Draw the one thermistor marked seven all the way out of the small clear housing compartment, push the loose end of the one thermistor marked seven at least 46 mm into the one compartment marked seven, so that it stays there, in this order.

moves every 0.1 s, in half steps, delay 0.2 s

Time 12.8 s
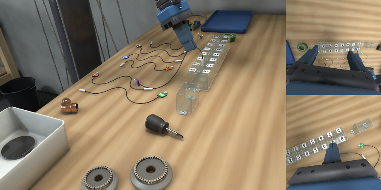C531 R529568420538587467436499423001e429512456 L565540445502599485438490422094e512508508

R500512500
R502518502504500502500
R504522502508500507500
R502522502511498513500
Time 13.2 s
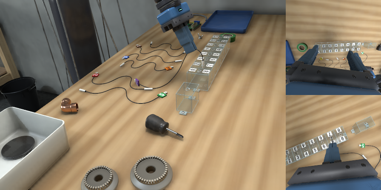C531 R529570420537588469436500423001e430511456 L565539445502599485438490422094e512508508

R498520504515498517500
R496518506518500523500
R496514506522500526500
R498512506524500528500
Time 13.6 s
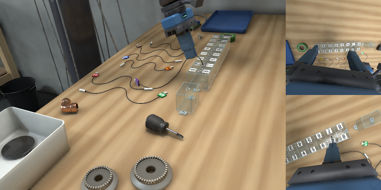C531 R529574421528593477436500423001e435510454 L565540445502599485438490422094e512508508

R498510504524500528500
R500506500522500526500
R502502498518500523500
R506500496511500515500
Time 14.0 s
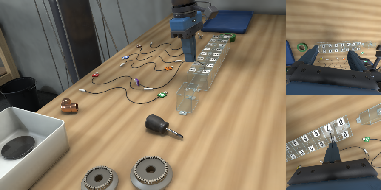C531 R529577422507600495436501423001e448505449 L565539445502599485438490422094e512508508

R508498495506500506500
R506498494
R504498496
R502500498
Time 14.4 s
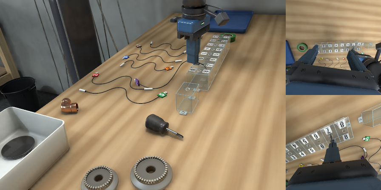C531 R530577421498600503436501423001e458498444 L565540445502599486438490422094e512508508

hold
hold
hold
hold
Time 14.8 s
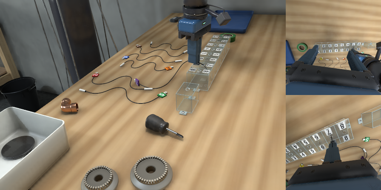C531 R531577420498600503436501423001e459497444 L565540445502599485438490422094e512508508

hold
R500500500500500500515
hold
hold
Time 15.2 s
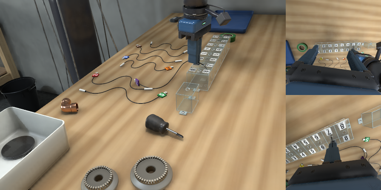C531 R531577420498600502436500423001e459497444 L565540445502599485438490422094e512508508

hold
hold
hold
R498496500
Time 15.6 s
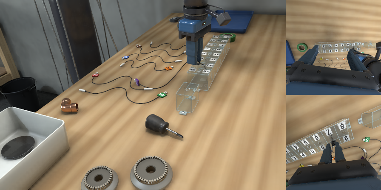C531 R531577420498600502436500423016e459497444 L565540445502599485438490422094e512508508

R498490500
R498482502498500498508
R496472506494500494500
R489464511491500489519
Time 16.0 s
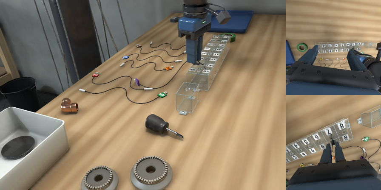C531 R531576420498600502436501423016e459498444 L565540445502599485438490422094e512508508

R483460515485500485500
R479460519481500479514
R477460520482500477500
R477460518481500479510
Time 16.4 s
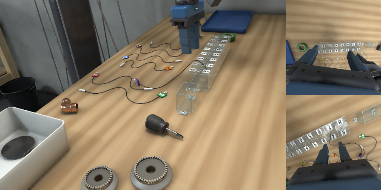C531 R528568423508599493436500423042e449504449 L565540445502599486438490422094e512508508

R479464517481500479500
R485472515483500483504
R489480509489500489500
R496488506494500494500
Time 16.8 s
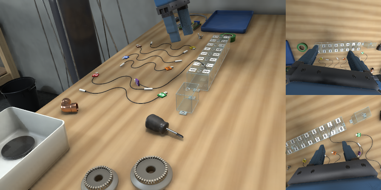C531 R523559427525595479436500423061e432511455 L565539445502599485438490422094e512508508

R498496502
hold
hold
hold
hold
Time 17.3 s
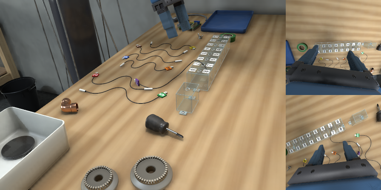C531 R522557428528593476436499423061e427512457 L565540445502599485438490422094e512508508

hold
hold
hold
hold
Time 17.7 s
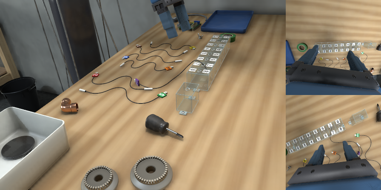C531 R522557428528593476436500423061e427512457 L565540445502599485438490422094e512508508

hold
hold
hold
hold
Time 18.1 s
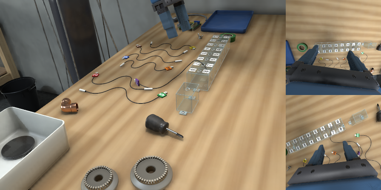C531 R522557428528593476436500423061e427512457 L565540445502599485438490422094e512508508

hold
hold
hold
hold
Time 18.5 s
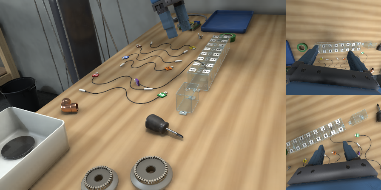C531 R522557428528593476436500423061e427512457 L565540445502599485438490422094e512508508

done
